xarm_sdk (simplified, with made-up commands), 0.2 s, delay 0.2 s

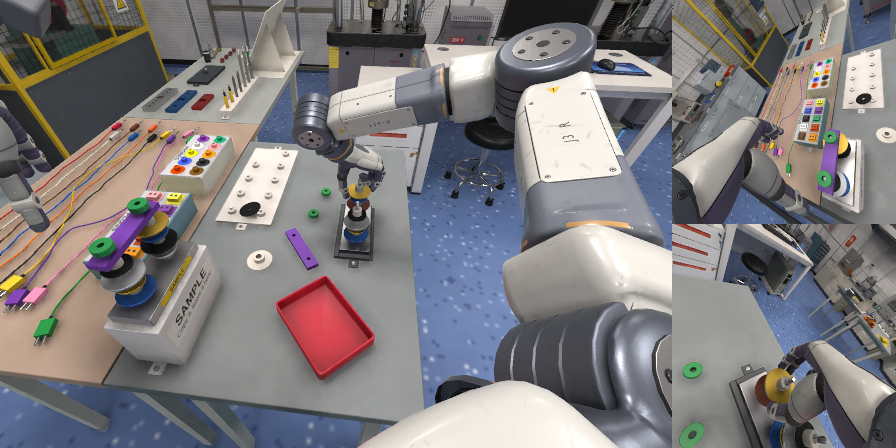R 541 -416 99, -1 -2 -100, -12 -99 2, 49, tips 15 14 124, 24 78 125, 6 79 125, -10 40 64, -21 39 58. L 524 63 328, 0 0 -100, -100 0 0, 96, tips 15 12 123, 21 -106 124, 4 -106 125, -13 -107 122, -28 -104 102. Base. Head -36 45. Camera 116 -48 538, 58 -42 -70, -58 -81 0
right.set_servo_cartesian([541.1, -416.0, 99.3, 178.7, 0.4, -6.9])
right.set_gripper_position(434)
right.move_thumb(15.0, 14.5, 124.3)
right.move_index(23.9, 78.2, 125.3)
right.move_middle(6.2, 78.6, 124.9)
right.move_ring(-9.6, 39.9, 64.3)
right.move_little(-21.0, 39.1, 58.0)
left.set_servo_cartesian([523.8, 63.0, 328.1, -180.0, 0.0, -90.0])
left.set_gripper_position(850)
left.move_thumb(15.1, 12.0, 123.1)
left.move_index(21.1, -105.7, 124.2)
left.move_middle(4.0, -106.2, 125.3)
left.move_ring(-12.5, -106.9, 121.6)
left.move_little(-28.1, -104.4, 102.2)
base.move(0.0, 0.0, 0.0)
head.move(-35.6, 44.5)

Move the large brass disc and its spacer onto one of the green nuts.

right.set_servo_cartesian([541.2, -416.1, 111.0, 178.7, 0.4, -6.9])
right.set_gripper_position(295)
right.move_thumb(15.9, 28.2, 122.3)
right.move_index(22.9, 70.1, 124.2)
right.move_middle(6.1, 70.4, 123.8)
right.move_ring(-9.5, 39.8, 59.9)
right.move_little(-20.3, 39.1, 54.2)
left.set_servo_cartesian([523.8, 63.2, 328.2, -180.0, 0.0, -90.0])
base.move(-0.1, 0.0, 0.0)
